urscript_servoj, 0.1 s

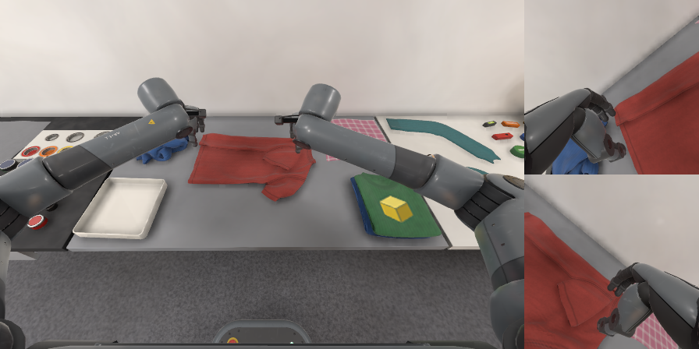R joints 54 49 -57 105 38 -76 64, 641 -111 885, 0 -1 -100, 100 1 0, 52, tips 16 12 124, 27 81 125, 6 81 125, -16 81 121. L joints 49 58 -51 101 45 -66 53, 671 215 886, 1 0 -100, -100 0 -1, 52, tips 16 -13 124, 27 -81 124, 6 -81 125, -16 -81 121. Torso joints 582. Base. Head 0 50. Camera 127 0 1333, 64 0 -77, 0 -100 0
servoj([0.9380, 0.8493, -0.9867, 1.8325, 0.6638, -1.3309, 1.1195]) # right
rq_move(117) # right
set_thumb([0.016, 0.012, 0.124]) # right
set_index([0.027, 0.081, 0.125]) # right
set_middle([0.006, 0.081, 0.125]) # right
set_ring([-0.016, 0.081, 0.121]) # right
servoj([0.8559, 1.0208, -0.8875, 1.7653, 0.7778, -1.1580, 0.9300]) # left
rq_move(116) # left
set_thumb([0.016, -0.013, 0.124]) # left
set_index([0.027, -0.081, 0.124]) # left
set_middle([0.006, -0.081, 0.125]) # left
set_ring([-0.016, -0.081, 0.121]) # left
set_torso([0.582])
set_base([0.000, 0.000, 0.0000])
set_head([0.0007, 0.8723])

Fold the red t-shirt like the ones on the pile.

servoj([0.8877, 0.8757, -0.9887, 1.9908, 0.6193, -1.4093, 1.2039]) # right
rq_move(112) # right
set_thumb([0.017, 0.012, 0.124]) # right
set_index([0.027, 0.082, 0.125]) # right
set_ring([-0.016, 0.082, 0.121]) # right
servoj([0.7915, 1.1003, -0.8808, 1.9016, 0.7581, -1.1638, 0.9942]) # left
rq_move(111) # left
set_thumb([0.016, -0.012, 0.124]) # left
set_index([0.027, -0.081, 0.125]) # left
set_base([0.000, 0.000, -0.0003])
